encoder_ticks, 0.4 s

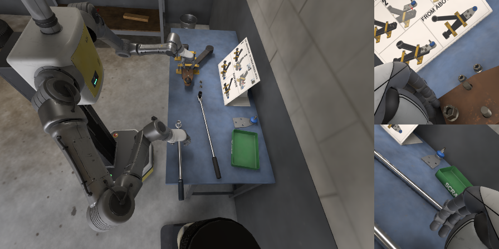R joints 43 69 -87 134 8 -62 90, 486 -222 146, 0 0 -100, 99 17 0, 43, tips 14 21 134, 25 81 135, 7 80 136, -11 81 131. L joints 8 33 -9 106 23 -72 15, 595 400 96, -1 4 -100, -100 6 1, 28, tips 16 -33 134, 18 -82 136, 6 -71 135, -11 -43 71. Torso joints 873. Base. Camera 441 -616 1025, 10 49 -87, 99 -9 7
2537,2838,1063,3573,2136,1338,3067,43,14,21,134,25,81,135,7,80,136,-11,81,131,2142,2422,1943,3257,2315,1234,2222,28,16,-33,134,18,-82,136,6,-71,135,-11,-43,71,873,0,0,2048

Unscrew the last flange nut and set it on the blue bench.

2539,2836,1063,3571,2138,1336,3067,43,14,20,135,25,80,135,7,80,136,-11,81,131,2252,2590,1878,3112,2908,1249,1552,0,17,-50,128,24,-66,133,6,-63,132,-11,-43,66,873,0,-1,2045
